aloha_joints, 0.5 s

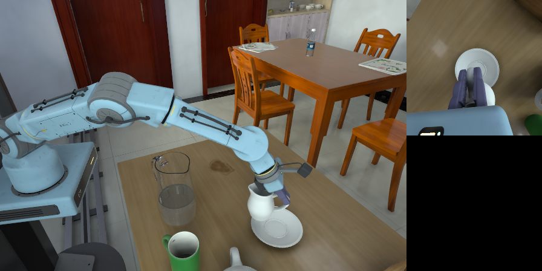R joints 30 64 26 61 -56 36 -157, 790 -250 138, 50 -20 -84, -37 -93 0, 12. Torso joints 518. Base. Camera 520 -728 657, 10 85 -52, 99 -13 -4
[0.522, 1.110, 0.455, 1.069, -0.970, 0.626, -2.736, 0.17, 0.518, 0.000, 0.000, 0.000]

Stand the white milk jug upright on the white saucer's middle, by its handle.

[0.447, 1.309, 0.463, 0.655, -0.950, 0.836, -2.892, 0.00, 0.518, 0.000, 0.000, 0.000]
